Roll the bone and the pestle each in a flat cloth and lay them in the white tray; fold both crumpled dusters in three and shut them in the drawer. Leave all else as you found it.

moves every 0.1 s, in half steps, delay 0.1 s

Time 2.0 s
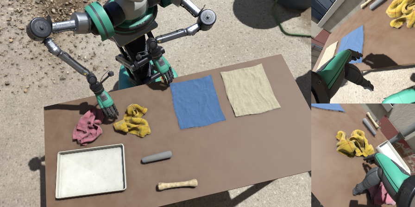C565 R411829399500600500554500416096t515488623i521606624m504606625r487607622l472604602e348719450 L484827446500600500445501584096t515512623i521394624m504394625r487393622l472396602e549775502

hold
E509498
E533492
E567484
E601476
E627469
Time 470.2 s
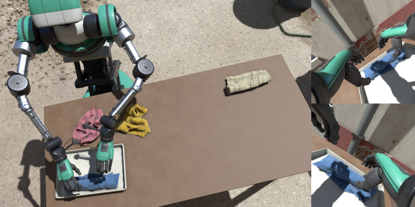C565 R381815295527592471525464410060t515509624i521584625m504584625r487585622l472587609e314756397 L413802314484594469503532595062t515492624i521415625m504415625r487414622l473415610e462775425

R523500511493510507500 L515482572509490493500
R523500511493512507500 L517480575511492493500
R523498509493512507500 L517480575511492491500
R523500509495512507500 L517480573509490491500
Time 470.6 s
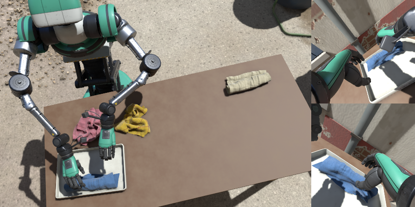C565 R385815297520592465519461410060t515509624i521584625m504584625r487585622l472587609e317756397 L417798329490596474498526596062t515492624i521415625m504415625r487414621l473415610e471775432

R523502511495512507500 L515482572509490491500
R523500509493512509500 L517482573511490493500e531482524
R523500509493510509500 L515482572511492493500
R521500509495510507500 L514482564509492493500
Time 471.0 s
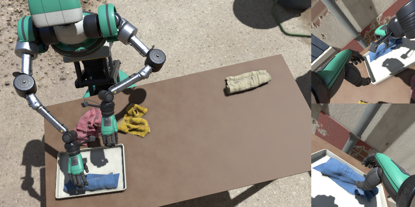C565 R390815298511591460514458410060t515509624i521584625m504584625r487585622l472587609e322757398 L420794344497598478492521597062t515492624i521415625m504415625r487414621l473415610e478773437

R515500508495508505500 L514484554507494493500
R511500505496506503500 L510490537507496495500
R506500503498504502500 L505494523
L501496510502498500500
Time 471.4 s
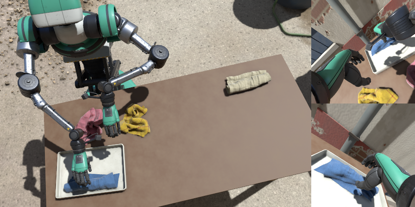C565 R392815299506590456511456411060t515509624i521584625m504584625r487585622l472587609e326758398 L423792354502598482489518598062t515492624i521415625m504415625r487414621l473415610e482771441

hold
hold
hold
Rt505503501i500504500m500501500
Rt531519499i501516498m500512502r500504500
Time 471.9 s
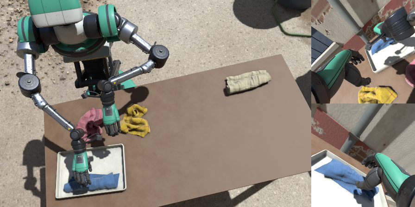C565 R393815300506590457511456411060t515509624i521584625m504584625r487585622l472587609e327758398 L423792355502598483488517598062t515492624i521415625m504415625r487414621l473415610e482770442

Rt551543486i503537489m500536498r499514499l497508498
Rt548563468i505547479m500549490r497535493l494516493
Rt518570456i505539476m500547482r496551479l490529482
Rt489556461i503522482m501528484r496541478l491527480
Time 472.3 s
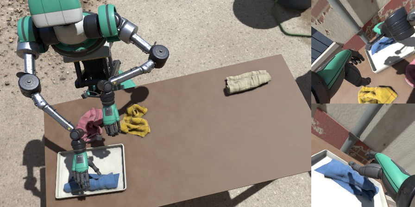C565 R393815299506590457511456411053t572560604i525629611m504628621r485611619l468599605e327758398 L423792355502598483488517598062t515492624i521415625m504415625r487414621l473415610e482770442

Rt482531479r498522484
Rt490511493i500504496m500509491r499508493
Rt495503499m500507493
R500502502t497501501l500500499
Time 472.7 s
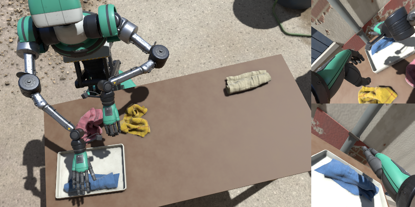C565 R393815299506590457511456411029t558603575i527644597m504651605r482645598l460622587e327758398 L423792355502598483488517598062t515492624i521415625m504415625r487414621l473415610e482770442

R500506502t497501500
R500514502
R500524504498500500500l499502497
R499534506496500500500l499503496
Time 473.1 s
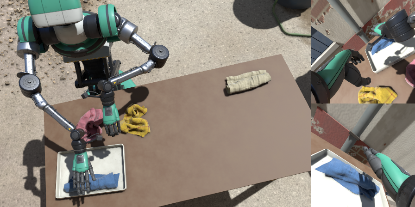C565 R393817300506590457511456411030t555604575i527644597m504653602r482645598l461620589e327759398 L423792355502598483488517598062t515492624i521415625m504415625r487414621l473415610e482770442

R499542506
R499548506496500500500
R499550508496500500500
R501550508494500499500
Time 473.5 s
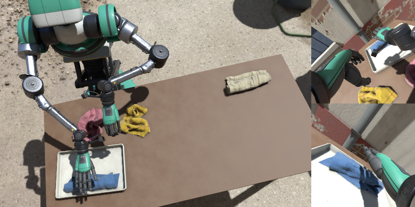C565 R393826301506589454511454412030t555604575i527644597m504653602r482645598l460620588e328764399 L423792355502598483488517598062t515492624i521415625m504415625r487414621l473415610e482770442

R501548508
R501546506496500500500
R499538506496500500500e517520510
R499530506e515516508
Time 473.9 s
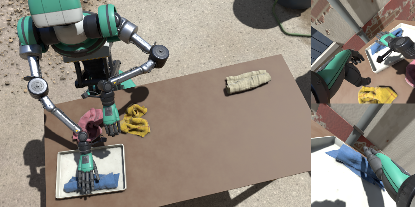C565 R393836302506587452511451413030t555604575i527644597m504653602r482645598l460620588e330771401 L423792355502598483488517598062t515492624i521415625m504415625r487414621l473415610e482770442

R500518504e507514507
R500512502e503514504
R500502500
hold
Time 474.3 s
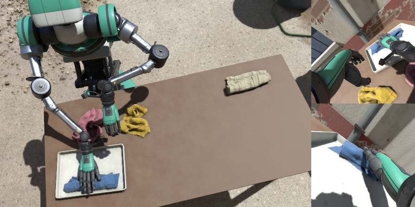C565 R393839303506587451511450414030t555604575i527644597m504653602r482645598l460620588e332774403 L423792355502598483488517598062t515492624i521415625m504415625r487414621l473415610e482770442

hold
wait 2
R500500500
R500502500
R500504500
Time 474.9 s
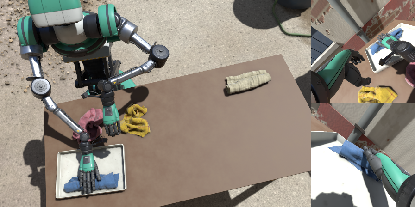C565 R393839303506587451511450414030t555604575i527644597m504653602r482645598l460620588e332774403 L423792355502598483488517598062t515492624i521415625m504415625r487414621l473415610e482770442

R500506500
R500508500
R500510502e503518506
R500510502e501520506
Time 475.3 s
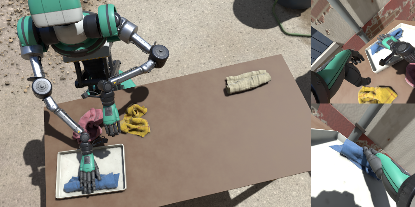C565 R393841303506587451511451414030t555604575i527644597m504653602r482645598l460620588e333775403 L423792355502598483488517598062t515492624i521415625m504415625r487414621l473415610e482770442

R498510500e503518506
R500508500498500500500e505514505
R502510500e507512507
R500508500e507512507
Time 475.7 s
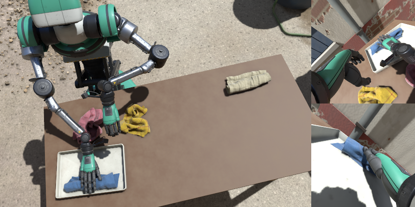C565 R393843303506587451511450414030t555604575i527644597m504653602r482645598l460621588e334778405 L423792355502598483488517598062t515492624i521415625m504415625r487414621l473415610e482770442

R500508500l500499500e507512507
R500498500t501500500l500500499e500498500
R500498500l500500499e498494496
Rl500500498
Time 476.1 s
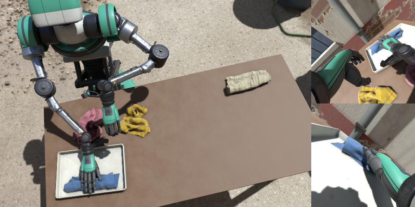C565 R393843303506586450511450414030t556604574i527644597m504653602r482645598l461620588e335780406 L423792355502598483488517598062t515492624i521415625m504415625r487414621l473415610e482770442

Rl499504493
Rl499504493
Rl500501496
Rl500500499
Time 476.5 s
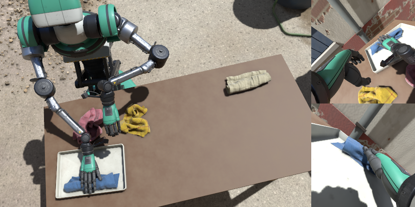C565 R393843303506587450511450414030t556604574i527644597m504653602r482645598l460623586e335779405 L423792355502598483488517598062t515492624i521415625m504415625r487414621l473415610e482770442

Rl500500499
R500500502l500501500
hold
R500502500
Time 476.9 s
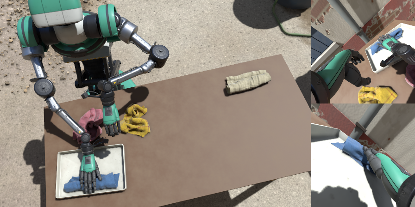C565 R393843303506587450511450414030t556604574i527644597m504653602r482645598l460623584e334779405 L423792355502598483488517598062t515492624i521415625m504415625r487414621l473415610e482770442

hold
R500502500
hold
R498502500
hold
R500502500t500499501
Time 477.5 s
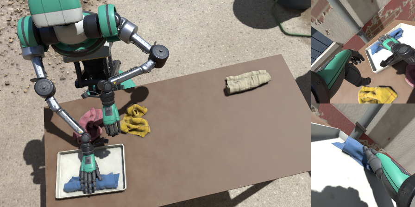C565 R393844303507586450511450414029t556604574i527644597m504653602r482645598l460623585e335779405 L423792355502598483488517598062t515492624i521415625m504415625r487414621l473415610e482770442

hold
Rt499499502
hold
R500502504
R497502506
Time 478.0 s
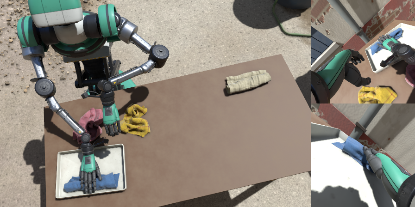C565 R393844303507586450511450414030t556604574i527644597m504653602r482645598l460623585e335780405 L423792355502598483488517598062t515492624i521415625m504415625r487414621l473415610e482770442

R497502510
R497502512
R498500514
R498500516t500501499
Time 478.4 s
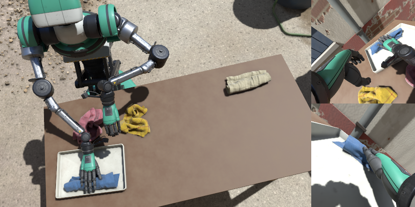C565 R392844304506586450511450414030t555603575i527644596m504653602r482645598l460624585e332779404 L423792355502598483488517598062t515492624i521415625m504415625r487414621l473415610e482770442

R498502516l500499501
R498502516
R498502514t501500500i500499500
R500500514
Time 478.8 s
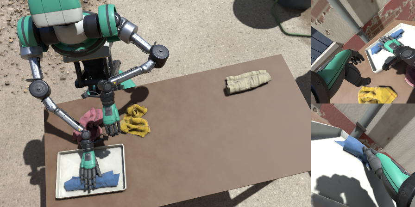C565 R392844307506586450511450414030t556604574i527644596m504653602r482645598l460623585e328779404 L423792355502598483488517598062t515492624i521415625m504415625r487414621l473415610e482770442

R498500516t499500500i500499500
R498500516t497501500
R498502516l500499501
R498502514t499501500i500501500
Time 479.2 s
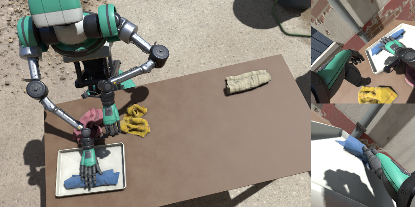C565 R392844311506587451511450414029t556604574i526643597m504653602r482645598l460623585e325779403 L423792355502598483488517598062t515492624i521415625m504415625r487414621l473415610e482770442

R498502514t501500500
R498502514
R498502516t501500500
R498502516t501499500i500499501l500498501
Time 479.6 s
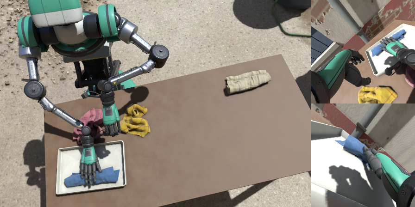C565 R391845313506587451511450414030t555604574i527644596m504653602r482645598l460623585e322779403 L423792355502598483488517598062t515492624i521415625m504415625r487414621l473415610e482770442

R498502516
R498502516t499500500
R498502514t498501500
R498502514t498501500l500498502
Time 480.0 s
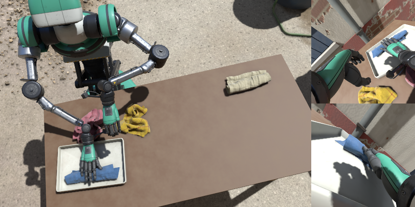C565 R391845317506587451511450414030t557603574i527644597m504653602r482645598l460622585e319779402 L423792355502598483488517598062t515492624i521415625m504415625r487414621l473415610e482770442

R499504512l500498503
R499504510t501500500
Rt501500500l500499502
Rl500499501
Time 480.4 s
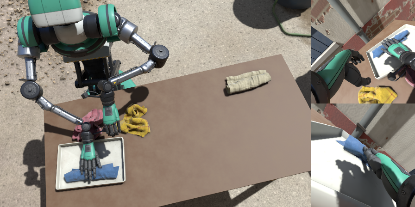C565 R391844319506587451511450414029t555604574i527644597m504653602r482645598l460622585e318779402 L423792355502598483488517598062t515492624i521415625m504415625r487414621l473415610e482770442

hold
Rt501500500
Rl501499502
Rt499500500
R500498502
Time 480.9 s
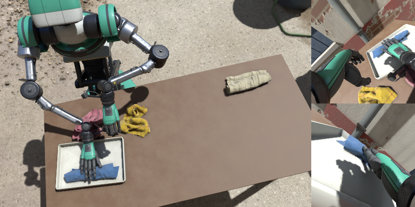C565 R391845319506587451511451414030t557604574i527644596m504653602r482645598l460623585e318779402 L423792355502598483488517598062t515492624i521415625m504415625r487414621l473415610e482770442

R500492502
R500480500500500500500i501499501
R500468498502500500500
R498456500508500501500l500501499
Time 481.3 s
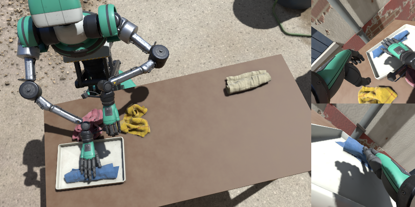C565 R391842319506587451511451414029t555604574i527643597m504653602r482645598l461622587e317778402 L423792355502598483488517598062t515492624i521415625m504415625r487414621l473415610e482770442

R496452502516502502500i500501499
R493446505522502503500e484454486
R493450509528500503500
R491450509532500504500
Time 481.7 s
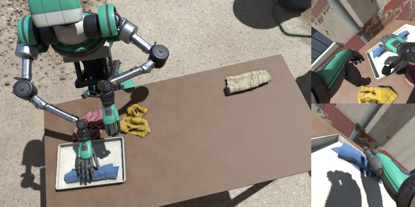C565 R390833320505592461511461409030t555604574i527644596m504653602r482645598l460623586e314772400 L423792355502598483488517598062t515492624i521415625m504415625r487414621l473415610e482770442

R493452509534500504500
R493456509530500504500
R493464507526500503500
R495474505518500502500
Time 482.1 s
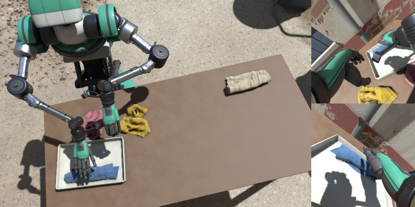C565 R388824323502598482511482402030t555604574i527644596m504653602r482645598l460623586e312764398 L423792355502598483488517598062t515492624i521415625m504415625r487414621l473415610e482770442

R497482506512500501500
hold
hold
hold
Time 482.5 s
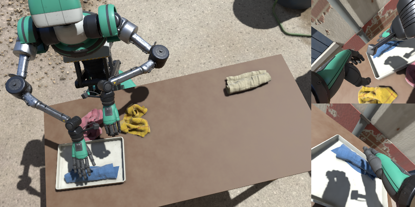C565 R388821324502599489512489401030t555604574i527644596m504653602r482645598l460623586e312761398 L423792355502598483488517598062t515492624i521415625m504415625r487414621l473415610e482770442

hold
R500500500
Rt502499501i499498502r500501499
Rt517484510i498491510m500495506r500499501
Rt522456528i496483516m500483514r502491509l501497503
Rt503427543i495469523m500467520r503482516l505493508
Rt462411541i496476516m499465516r504474517l509487513
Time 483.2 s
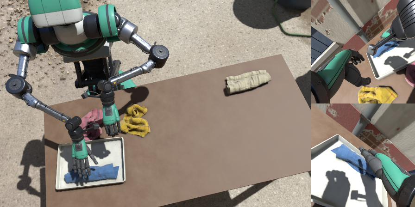C565 R388821324502599489511489401038t572588585i525635606m504647609r483643600l461622586e312761398 L423792355502598483488517598062t515492624i521415625m504415625r487414621l473415610e482770442

Rt442426522m500472508r503473515l510485513
Rt456460506i499490504m500485503r502482508l506490508
Rt480479497r501489504l503494504
Rt494491498
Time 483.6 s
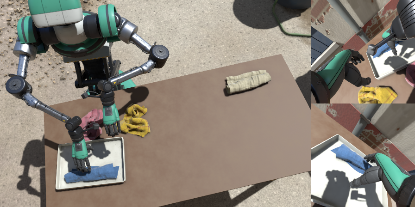C565 R388821324502599489512489401096t525496625i521610622m504608625r487612620l471607601e312761398 L423792355502598483488517598062t515492624i521415625m504415625r487414621l473415610e482770442

Rt494495499
Rl500502499
Rt497502500i500496501m500498500r500498500l500498501
R500500502502500500500t499507502i500488502m500492500r500493500l500493503
